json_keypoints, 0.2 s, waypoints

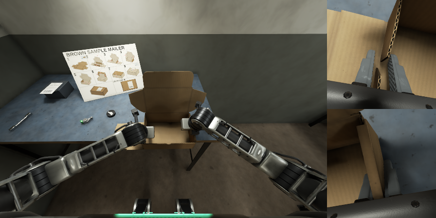R 423 -135 20, 38 0 -92, 1 -100 0, 9. L 398 95 28, 54 1 -84, 2 -100 0, 22. Base. Head 0 49. Camera 115 0 519, 66 0 -75, 0 -100 0
{"right": {"points": [377.4, -135.7, 130.8, 423.0, -120.7, 19.8, 423.2, -150.1, 19.8]}, "left": {"points": [334.0, 93.8, 129.2, 398.7, 73.9, 27.9, 397.7, 116.3, 27.8]}, "base": [0.0, 0.0, 0.000], "head": [-0.001, 0.849]}

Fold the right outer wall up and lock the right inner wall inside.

{"right": {"points": [378.1, -136.0, 126.3, 424.9, -121.3, 15.8, 425.1, -149.6, 15.8]}, "left": {"points": [332.8, 92.4, 125.5, 398.6, 72.9, 24.8, 397.6, 115.3, 24.8]}, "head": [0.001, 0.849]}
